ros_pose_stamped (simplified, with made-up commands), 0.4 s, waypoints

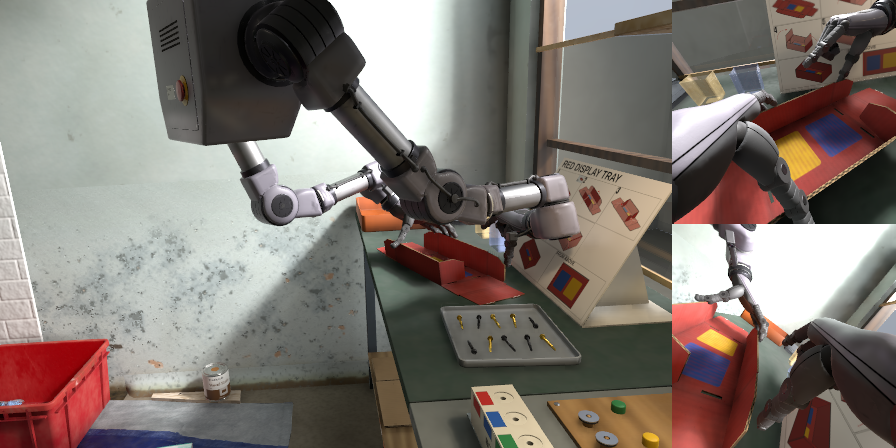R 624 -77 81, 18 55 -81, 26 77 58, 71, tips 15 -12 123, 26 105 125, 5 43 74, -11 40 66, -27 37 60. L 541 97 49, -13 -43 -89, -95 31 -1, 96, tips 15 38 106, 29 -132 104, 5 -133 105, -19 -133 101, -45 -127 79. Base. Camera -312 -893 450, 49 84 -25, 85 -52 -5
right_pose: {position: {x: 0.6236, y: -0.0769, z: 0.0811}, orientation: {x: 0.153, y: 0.940, z: 0.302, w: 0.045}}
right_gripper: {position: 0.0715}
right_thumb: {thumb_x: 0.0154, thumb_y: -0.0123, thumb_z: 0.1230}
right_index: {index_x: 0.0259, index_y: 0.1051, index_z: 0.1246}
right_middle: {middle_x: 0.0050, middle_y: 0.0434, middle_z: 0.0744}
right_ring: {ring_x: -0.0113, ring_y: 0.0402, ring_z: 0.0661}
right_little: {little_x: -0.0270, little_y: 0.0375, little_z: 0.0599}
left_pose: {position: {x: 0.5407, y: 0.0970, z: 0.0494}, orientation: {x: 0.572, y: -0.786, z: 0.141, w: 0.186}}
left_gripper: {position: 0.0960}
left_thumb: {thumb_x: 0.0151, thumb_y: 0.0380, thumb_z: 0.1063}
left_index: {index_x: 0.0290, index_y: -0.1322, index_z: 0.1043}
left_middle: {middle_x: 0.0050, middle_y: -0.1333, middle_z: 0.1049}
left_ring: {ring_x: -0.0190, ring_y: -0.1332, ring_z: 0.1013}
left_little: {little_x: -0.0454, little_y: -0.1266, little_z: 0.0791}
base: {forward: 0.0000, left: 0.0000, turn_left: 0.000}

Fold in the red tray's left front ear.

right_pose: {position: {x: 0.5696, y: -0.0416, z: 0.0800}, orientation: {x: 0.153, y: 0.938, z: 0.307, w: 0.049}}
right_gripper: {position: 0.0714}
right_thumb: {thumb_x: 0.0155, thumb_y: -0.0123, thumb_z: 0.1232}
right_index: {index_x: 0.0258, index_y: 0.1052, index_z: 0.1246}
right_middle: {middle_x: 0.0050, middle_y: 0.0434, middle_z: 0.0743}
right_ring: {ring_x: -0.0112, ring_y: 0.0400, ring_z: 0.0663}
right_little: {little_x: -0.0271, little_y: 0.0373, little_z: 0.0606}
left_pose: {position: {x: 0.5318, y: 0.0954, z: 0.0348}, orientation: {x: 0.565, y: -0.786, z: 0.148, w: 0.203}}
left_thumb: {thumb_x: 0.0060, thumb_y: 0.0340, thumb_z: 0.1083}
left_index: {index_x: 0.0289, index_y: -0.1321, index_z: 0.1044}
left_middle: {middle_x: 0.0050, middle_y: -0.1332, middle_z: 0.1055}
left_ring: {ring_x: -0.0189, ring_y: -0.1332, ring_z: 0.1013}
left_little: {little_x: -0.0451, little_y: -0.1244, little_z: 0.0810}
base: {forward: 0.0001, left: 0.0000, turn_left: 0.000}
